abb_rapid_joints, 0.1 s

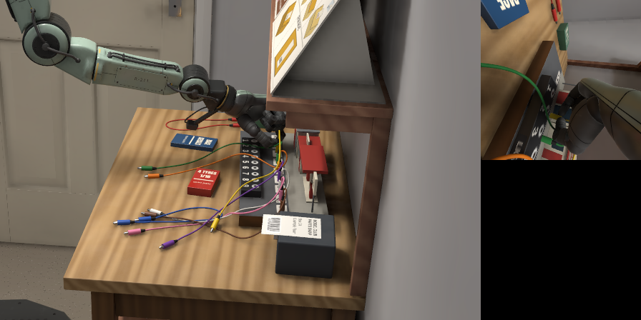R joints -3 11 67 10 -16 -78, 734 14 62, 65 -49 -58, 60 80 0, 0, tips 22 42 129, 25 65 132, 8 54 76, -14 52 68. Torso joints 794. Camera 402 -1720 866, 12 89 -44, 99 -11 5
MoveAbsJ [-2.7,11.1,67.3,10.4,-16.4,-78.4], vmax, fine, tool0;
g_MoveTo 0.0;
Set_thumb [21.6,41.5,128.9];
Set_index [24.7,64.7,131.8];
Set_middle [8.4,54.1,76.0];
Set_ring [-13.6,52.2,67.8];
Set_torso [794.1];

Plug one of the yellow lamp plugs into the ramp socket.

MoveAbsJ [-2.8,11.0,67.1,10.4,-16.2,-78.4], vmax, fine, tool0;
g_MoveTo 0.1;
Set_thumb [23.6,53.5,122.9];
Set_index [27.7,52.7,124.3];
Set_middle [8.4,53.8,76.3];
Set_ring [-13.6,51.2,67.8];
